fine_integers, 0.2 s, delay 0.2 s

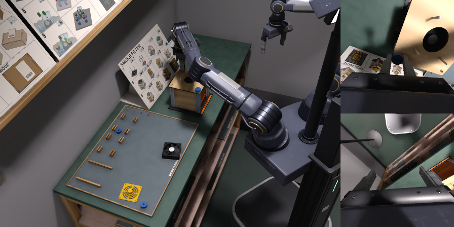R 362 -105 328, 0 0 -100, 0 100 0, 110. L 660 227 178, 0 0 -100, -77 64 0, 27. Base. Camera -674 1019 1345, 64 -33 -70, -52 -85 -7
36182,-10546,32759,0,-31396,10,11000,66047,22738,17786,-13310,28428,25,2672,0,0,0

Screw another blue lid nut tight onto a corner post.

36202,-10559,32755,0,-31408,5,11000,65963,22747,18448,-13309,28425,25,0,4,-8,4
